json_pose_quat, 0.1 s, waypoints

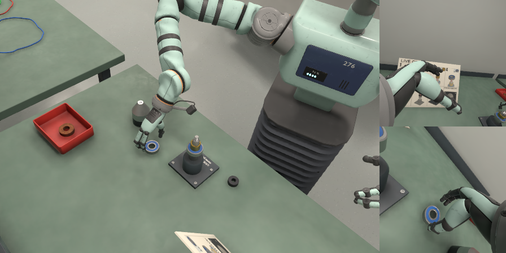R 485 -403 40, 0 0 -100, 95 -32 -1, 58, tips 13 4 104, 20 75 105, 5 74 105. L 563 96 348, 0 -84 -55, -100 5 -8, 81, tips 13 10 103, 18 -89 104, 3 -89 105. Base. Camera 993 -79 806, -61 -25 -75, -46 88 8
{"right": {"position": [0.485, -0.403, 0.040], "rotation": [0.002, -0.812, -0.584, 0.001], "gripper": 0.058, "thumb": [0.013, 0.004, 0.104], "index": [0.020, 0.075, 0.105], "middle": [0.005, 0.074, 0.105]}, "left": {"position": [0.563, 0.096, 0.348], "rotation": [0.321, 0.592, -0.651, 0.352], "gripper": 0.081, "thumb": [0.013, 0.010, 0.103], "index": [0.018, -0.089, 0.104], "middle": [0.003, -0.089, 0.105]}, "base": [0.000, 0.000, 0.000]}

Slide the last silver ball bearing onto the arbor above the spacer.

{"right": {"position": [0.486, -0.402, 0.013], "middle": [0.005, 0.075, 0.105]}, "left": {"position": [0.563, 0.096, 0.349], "rotation": [0.321, 0.591, -0.651, 0.352]}}
